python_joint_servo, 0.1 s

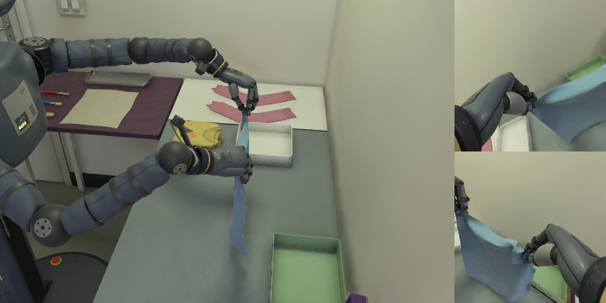R joints 64 25 -35 72 61 -58 16, 741 -122 334, 20 50 -84, 92 20 34, 0, tips 14 37 126, 22 51 126, 4 52 128, -13 47 122, -28 49 109. L joints 83 29 -66 75 51 -65 46, 742 136 345, 23 -17 -96, -97 1 -23, 0, tips 15 -39 125, 22 -50 126, 4 -49 126, -13 -47 122, -28 -49 110. Torso joints 736. Base. Camera 801 -986 1042, -8 79 -60, 99 11 1
right.servo_j([1.120, 0.432, -0.603, 1.254, 1.073, -1.013, 0.278])
right.gripper.move(0.000)
right.move_thumb(0.014, 0.037, 0.126)
right.move_index(0.022, 0.051, 0.126)
right.move_middle(0.004, 0.052, 0.128)
right.move_ring(-0.013, 0.047, 0.122)
right.move_little(-0.028, 0.049, 0.109)
left.servo_j([1.455, 0.508, -1.144, 1.306, 0.892, -1.133, 0.802])
left.gripper.move(0.000)
left.move_thumb(0.015, -0.039, 0.125)
left.move_index(0.022, -0.050, 0.126)
left.move_middle(0.004, -0.049, 0.126)
left.move_ring(-0.013, -0.047, 0.122)
left.move_little(-0.028, -0.049, 0.110)
torso.move(0.736)
base.move(0.000, 0.000, 0.000)

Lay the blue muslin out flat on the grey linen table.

right.servo_j([1.115, 0.402, -0.620, 1.227, 1.002, -0.990, 0.361])
right.move_thumb(0.018, 0.065, 0.115)
right.move_index(0.019, 0.038, 0.120)
right.move_middle(0.005, 0.041, 0.122)
right.move_ring(-0.013, 0.048, 0.122)
left.servo_j([1.449, 0.505, -1.140, 1.269, 0.890, -1.099, 0.773])
left.move_thumb(0.017, -0.061, 0.117)
left.move_index(0.020, -0.039, 0.121)
left.move_middle(0.005, -0.042, 0.122)
left.move_ring(-0.013, -0.048, 0.122)
left.move_little(-0.028, -0.050, 0.110)
